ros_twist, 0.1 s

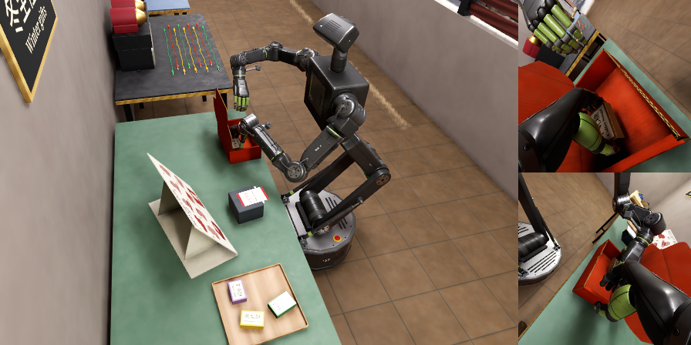R 383 -250 138, 14 0 -99, -6 100 -1, 30, tips 15 24 124, 21 69 125, 4 69 125, -13 70 122, -27 72 109. L 443 -65 51, 20 0 -98, -6 100 -1, 77, tips 15 0 125, 21 -94 127, 4 -90 126, -12 -90 122, -27 -89 109. Base. Camera 724 1331 1198, -20 -70 -68, -97 25 3

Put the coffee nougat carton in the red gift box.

right_twist: {linear: {x: 0.000, y: 0.000, z: 0.000}, angular: {x: 0.00, y: 0.00, z: 0.00}}
right_gripper: {position: 0.030}
right_thumb: {thumb_x: 0.000, thumb_y: 0.000, thumb_z: 0.000}
right_index: {index_x: 0.000, index_y: 0.000, index_z: 0.000}
right_middle: {middle_x: 0.000, middle_y: 0.000, middle_z: 0.000}
right_ring: {ring_x: 0.000, ring_y: 0.000, ring_z: 0.000}
right_little: {little_x: 0.000, little_y: 0.000, little_z: 0.000}
left_twist: {linear: {x: 0.004, y: 0.001, z: -0.088}, angular: {x: 0.00, y: 0.00, z: 0.00}}
left_gripper: {position: 0.062}
left_thumb: {thumb_x: 0.000, thumb_y: 0.000, thumb_z: 0.000}
left_index: {index_x: 0.000, index_y: 0.000, index_z: 0.000}
left_middle: {middle_x: 0.000, middle_y: 0.000, middle_z: 0.000}
left_ring: {ring_x: 0.000, ring_y: 0.000, ring_z: 0.000}
left_little: {little_x: 0.000, little_y: 0.000, little_z: 0.000}
cmd_vel: {linear: {x: 0.000, y: 0.000}, angular: {z: 0.00}}
